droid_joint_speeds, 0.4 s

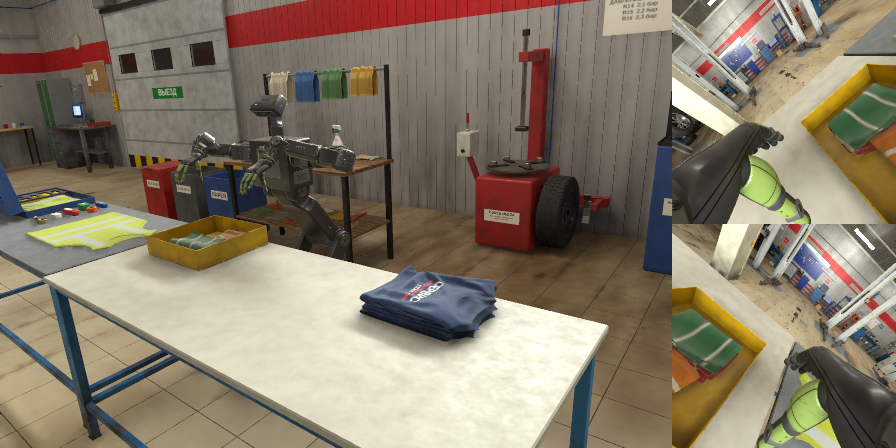R joints 96 75 -72 141 68 -80 61, 397 -234 278, 18 2 -98, 98 11 18, 96, tips 15 -12 123, 21 106 124, 4 106 125, -13 107 122, -28 105 102. L joints 100 77 -76 140 70 -79 60, 394 247 278, 16 -1 -99, -98 9 -17, 96, tips 15 12 123, 21 -106 124, 4 -106 126, -12 -107 122, -27 -101 104. Torso joints 403. Base. Camera 1659 1900 729, -70 -66 -29, -67 74 -6

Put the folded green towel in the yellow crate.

done
